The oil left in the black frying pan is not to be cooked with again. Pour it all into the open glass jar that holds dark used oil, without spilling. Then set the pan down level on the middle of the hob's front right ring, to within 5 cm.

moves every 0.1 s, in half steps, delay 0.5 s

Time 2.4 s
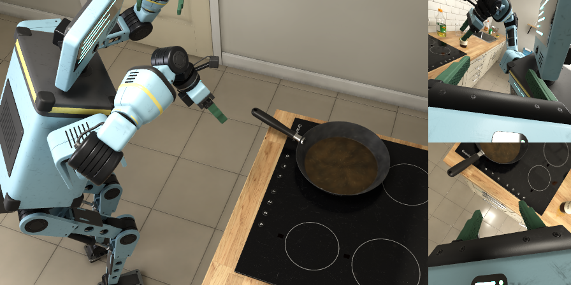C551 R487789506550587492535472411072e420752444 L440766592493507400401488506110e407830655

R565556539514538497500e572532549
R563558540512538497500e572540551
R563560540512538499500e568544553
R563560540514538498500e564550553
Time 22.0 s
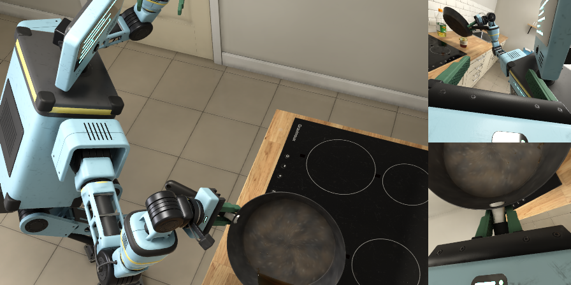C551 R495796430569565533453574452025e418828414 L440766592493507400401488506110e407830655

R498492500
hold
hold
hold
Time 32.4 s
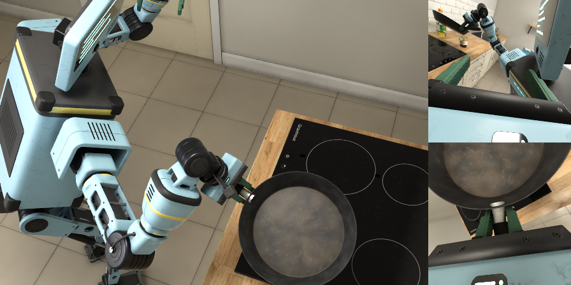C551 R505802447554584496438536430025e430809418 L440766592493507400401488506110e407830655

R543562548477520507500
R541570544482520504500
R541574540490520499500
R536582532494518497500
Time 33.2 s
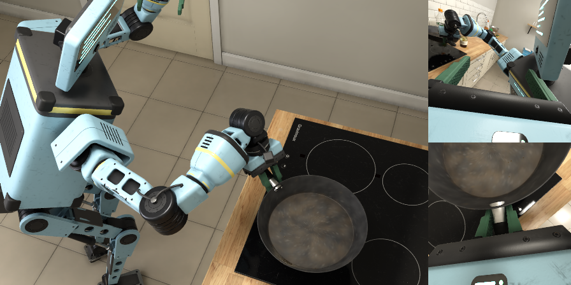C551 R524829468531586459417503444025e452796438 L440766592493507400401488506110e407830655

R500534500494500497500
R498518498494502497500
R498512502
R498506500
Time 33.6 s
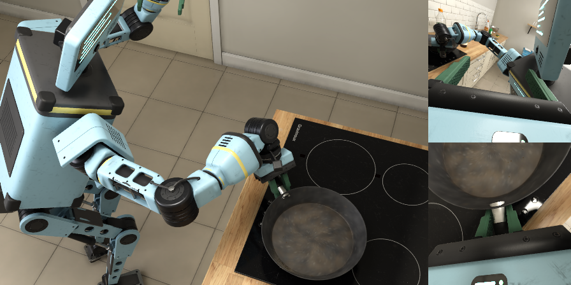C551 R528848473528585456413503451025e458800443 L440766592493507400401488506110e407830655

R500502500
hold
hold
hold
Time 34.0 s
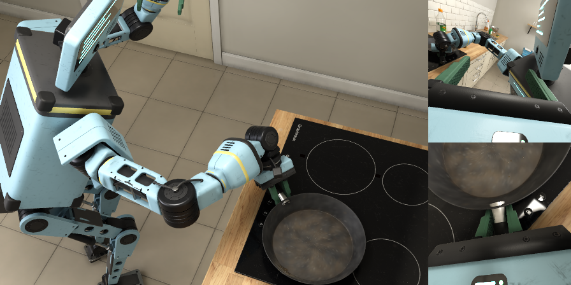C551 R528854473528584453413502451025e459801444 L440766592493507400401488506110e407830655

hold
hold
hold
hold
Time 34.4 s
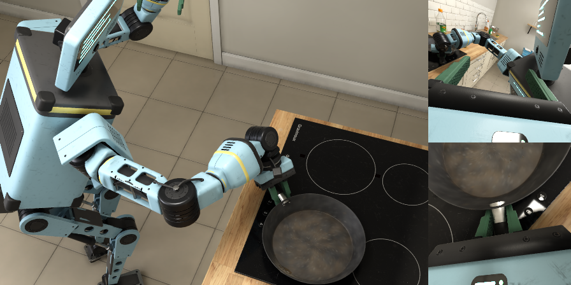C551 R528854473528584453413502451025e459801444 L440766592493507400401488506110e407830655

hold
hold
hold
R500502500503502506523
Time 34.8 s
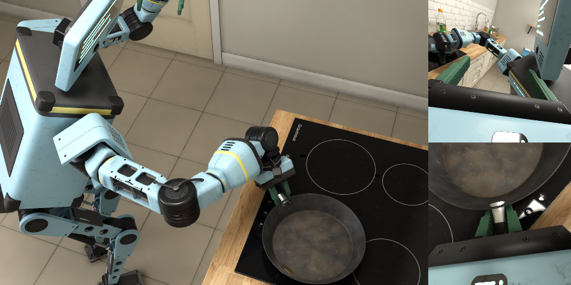C551 R528854473528584453413502451025e459801444 L440766592493507400401488506110e407830655

hold
hold
hold
R500500500502500498512
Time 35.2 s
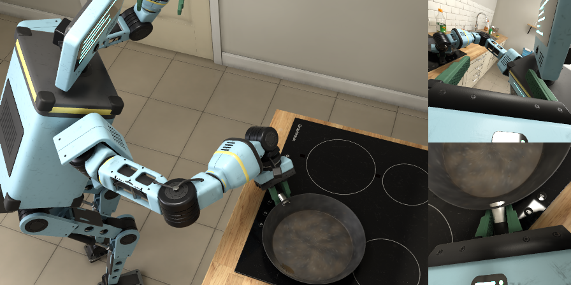C551 R528854473528584453413502451025e459801444 L440766592493507400401488506110e407830655

R498496500
R498490502500500500520
R495472509
R490450517500500500526
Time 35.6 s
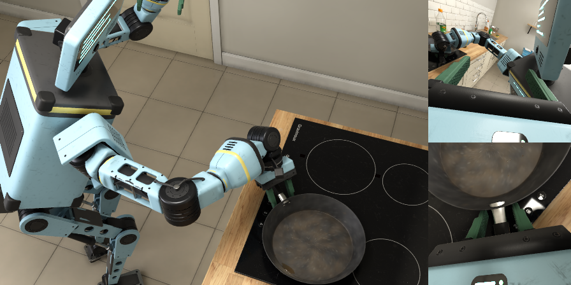C551 R528854473525585454412500452048e459801444 L440766592493507400401488506110e407830655

R485428526
R483414530500500500516
R483410532
R483412530e495438525
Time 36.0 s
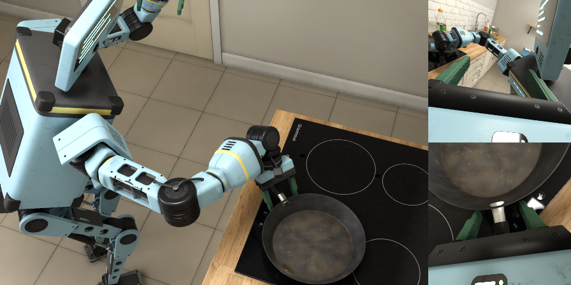C551 R528852473526585454412501452080e459800444 L440766592493507400401488506110e407830655

R485426526e491432525
R488446517e490448519
R495472509e495474511
R500490502e498490504
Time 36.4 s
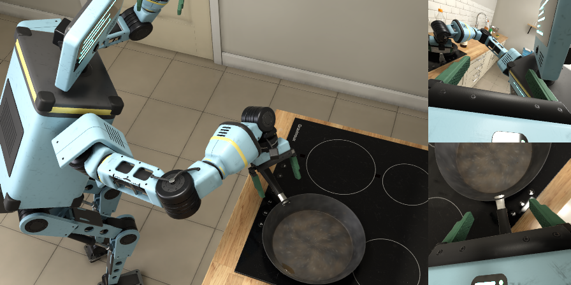C551 R525834479526585454412501452110e459793447 L440766592493507400401488506110e407830655

hold
hold
hold
hold
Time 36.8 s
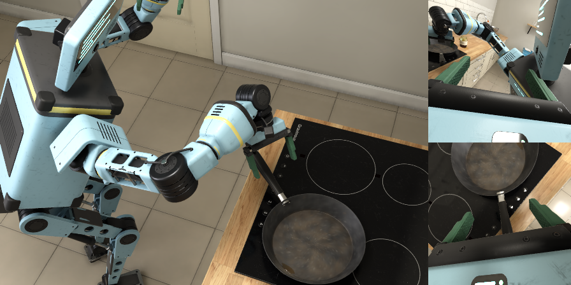C551 R522822483526585454412501452110e457782451 L440766592493507400401488506110e407830655

R500502500
R500504498
hold
hold
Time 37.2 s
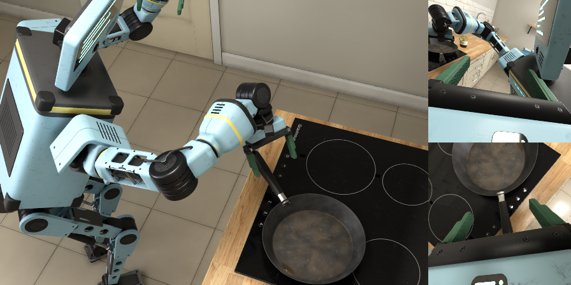C551 R522822484526585454412501452110e457782451 L440766592493507400401488506110e407830655

hold
hold
hold
hold
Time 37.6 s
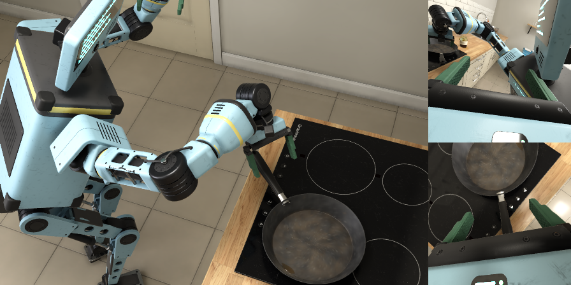C551 R522822483526585454412501452110e457782451 L440766592493507400401488506110e407830655

hold
hold
hold
hold
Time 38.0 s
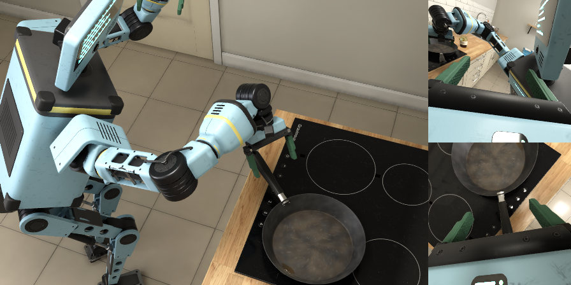C551 R522822483526585454412501452110e457782451 L440766592493507400401488506110e407830655

hold
hold
hold
hold
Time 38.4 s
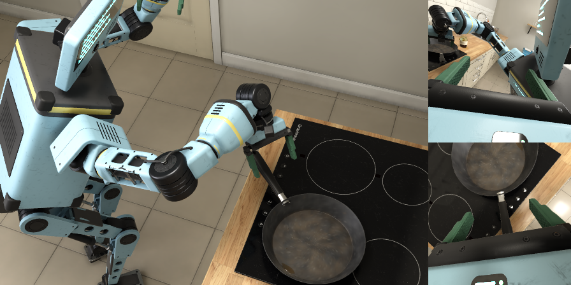C551 R522822483526585454412501452110e457782451 L440766592493507400401488506110e407830655

hold
hold
hold
hold
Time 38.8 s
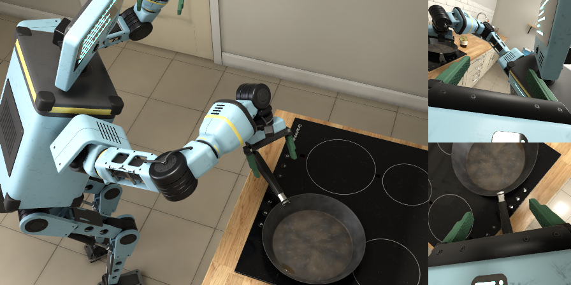C551 R522822483526585454412501452110e457782451 L440766592493507400401488506110e407830655

hold
hold
hold
hold
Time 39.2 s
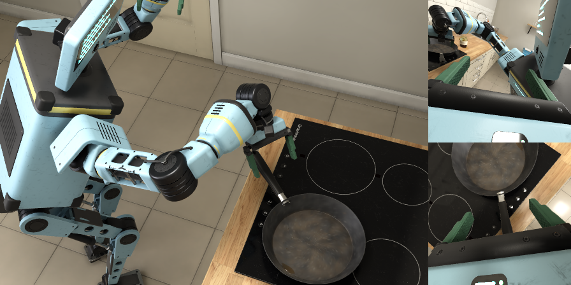C551 R522822483526585454412501452110e457782451 L440766592493507400401488506110e407830655

done
